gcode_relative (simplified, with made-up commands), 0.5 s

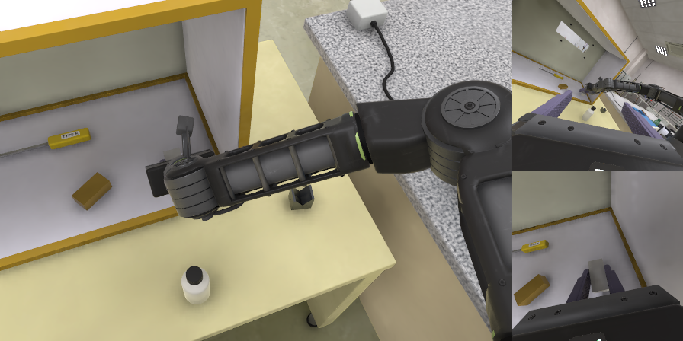R 623 -385 54, 53 -37 -76, -57 -82 0, 31. L 417 87 265, 36 -93 -7, -83 -36 42, 110. Camera 284 -86 771, 25 -45 -86, -82 -57 7

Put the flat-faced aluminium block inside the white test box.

T1 G91 G1 X4.0 Y-2.6 Z-13.8 A0.5 B-0.1 C0.0 S55.4
